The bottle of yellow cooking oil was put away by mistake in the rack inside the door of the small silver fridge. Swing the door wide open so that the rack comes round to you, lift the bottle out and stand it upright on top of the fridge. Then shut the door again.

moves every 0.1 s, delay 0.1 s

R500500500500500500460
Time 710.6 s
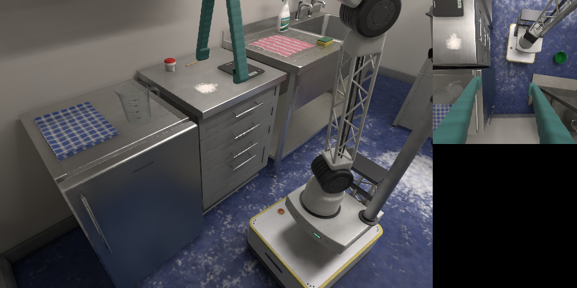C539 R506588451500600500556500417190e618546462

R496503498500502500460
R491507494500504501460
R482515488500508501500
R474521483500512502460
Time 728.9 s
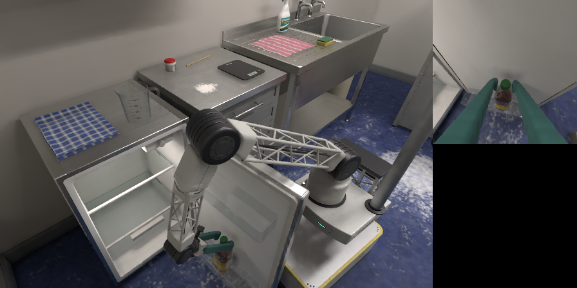C539 R513815433544574551576500435059e501614396

R500500500500500500460
R500499500500500500460
R500500500500500500490
R500500500500500500490
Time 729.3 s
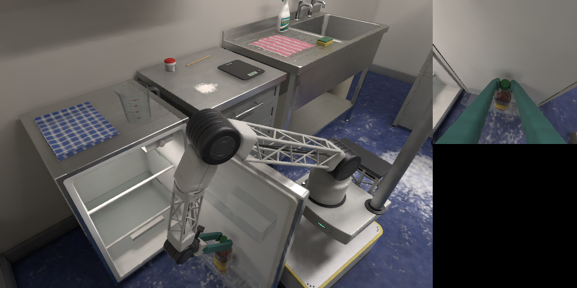C539 R513815433544574551576500435040e501613396

R500499500500500500490
R500493500
R500485500
R500471500
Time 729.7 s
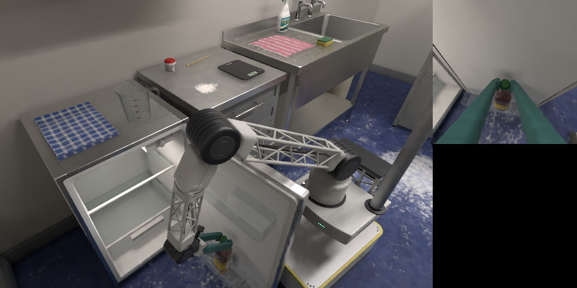C539 R513814433544574551576500435039e501613396

R499460499
R499454499
R499457499
R500466500
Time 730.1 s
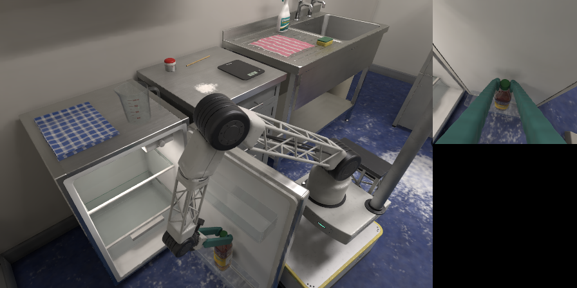C539 R513800432543575550576500435039e508601399

R500477500
R500488500
R500495499
hold
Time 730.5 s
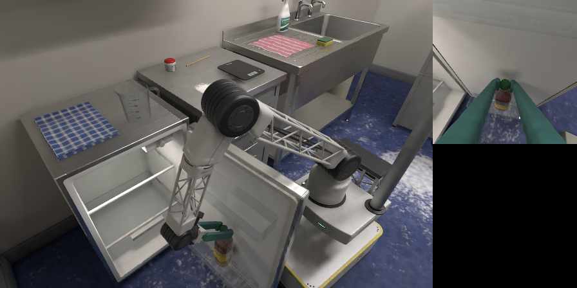C539 R513790433544575550576500435039e513593402

hold
hold
R494496495500499500500
R488494489
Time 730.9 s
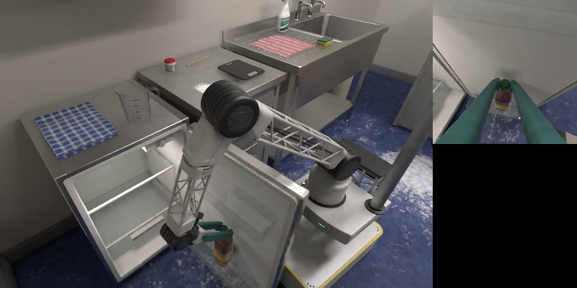C539 R513791432544574551576500435039e512594401

R480492480500498500500
R474490474500497501500
R467486468500496501500
R463482466500496501500
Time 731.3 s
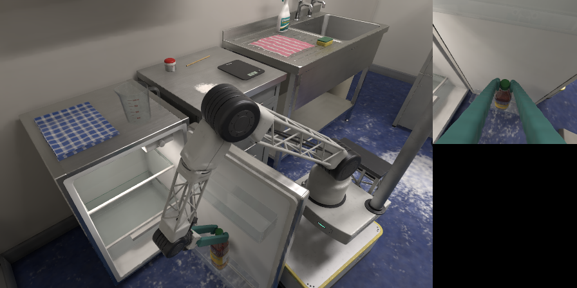C539 R506788425543574552578500437039e513595398

R463474467500496500500
R466467471499496500500
R471458477499496501500
R476452483500496501500
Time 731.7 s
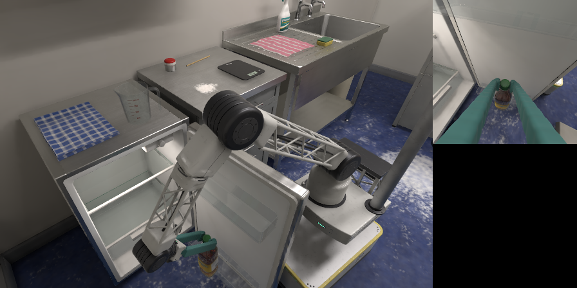C539 R491778412540574554581499442039e515597393

R481447489501496500500
R484445494501496500500
R485444496500496500500
R486444498500496500500
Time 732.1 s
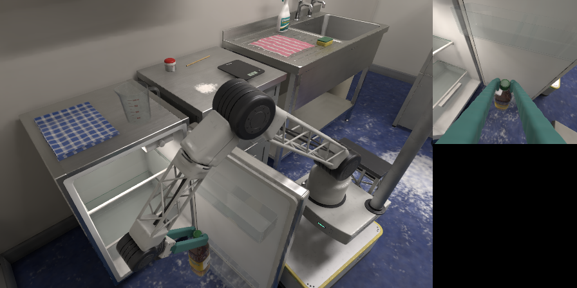C539 R482758406536575556584500446039e522588394

R486444499501494499500
R486444502501492500500
R485445504501490500500
R485444506501490500500
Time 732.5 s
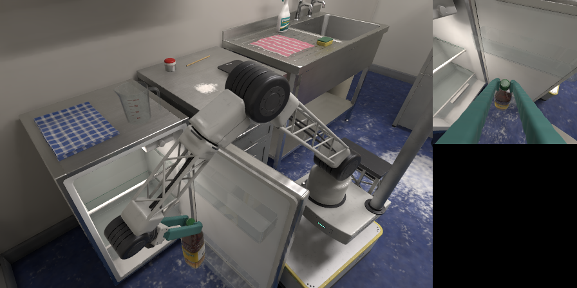C539 R476735406531575558589499454039e530577398

R485444507501489500500
R485445507501489500500
R485444507501489500500
R485445507501489500500
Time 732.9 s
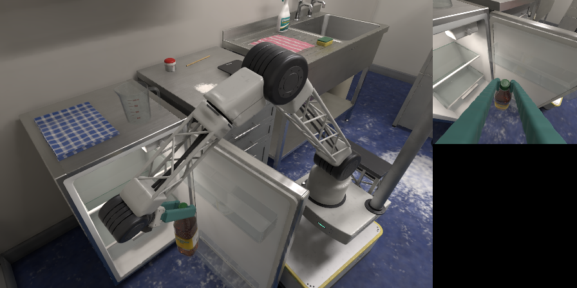C539 R470712409522575562595500468039e540567402

R485445507501490500500
R485444507501490500500
R484444508501489500500
R485444508501489500500
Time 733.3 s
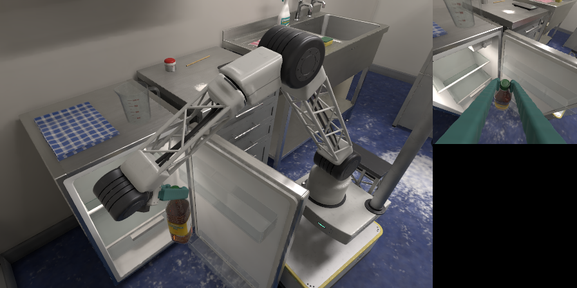C539 R463690412512575565598499482039e550558407

R485445507501489501500
R485445507501489501500
R485444507501489501500
R485445507501489500500
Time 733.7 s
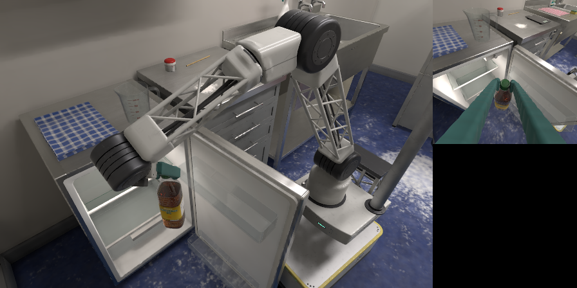C539 R457667415502575566600500498039e559551412

R485444507501490500500
R485444507501490500500
R485444508501489501500
R485445508501489501500
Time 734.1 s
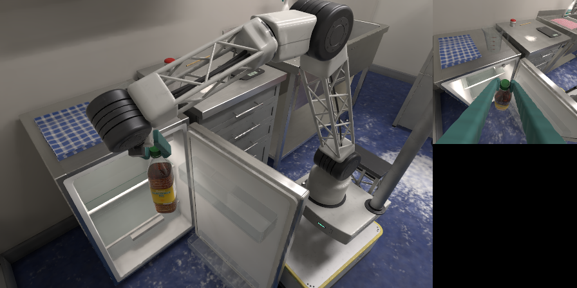C539 R450644418492575565599499513039e566546418

R483445509501489501500
R481446509501489501500
R479447512501489501500
R478449514501489501500
